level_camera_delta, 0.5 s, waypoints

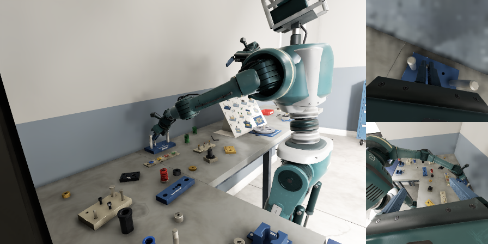R 303 -5 1175, -62 44 -65, -76 -11 64, 110. L -205 386 1185, -55 74 40, 59 0 81, 7. Base. Camera 461, -2 24 97, 100 8 0

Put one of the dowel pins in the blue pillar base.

R500500500 L494511506500500500493 B499500500
